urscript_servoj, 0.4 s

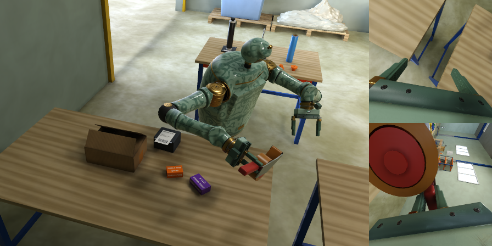R joints 92 97 -72 106 66 -19 -74, 598 -536 315, 99 1 -16, 15 37 92, 22. L joints 92 9 -58 98 98 -114 71, 565 -57 227, 40 -38 -84, -69 -73 0, 110. Torso joints 197. Base. Camera 1047 -1415 1149, -57 59 -57, 70 72 5
servoj([1.6047, 1.6961, -1.2527, 1.8502, 1.1457, -0.3276, -1.3002]) # right
rq_move(204) # right
servoj([1.6101, 0.1597, -1.0160, 1.7113, 1.7043, -1.9958, 1.2380]) # left
rq_move(0) # left
set_torso([0.197])
set_base([0.000, 0.000, 0.0000])

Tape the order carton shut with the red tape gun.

servoj([1.6417, 1.5120, -1.2551, 1.8187, 0.8594, -0.2481, -1.5029]) # right
rq_move(254) # right
servoj([1.6068, 0.1623, -1.0173, 1.7196, 1.6948, -1.9940, 1.2379]) # left
set_base([0.000, 0.000, 0.0001])
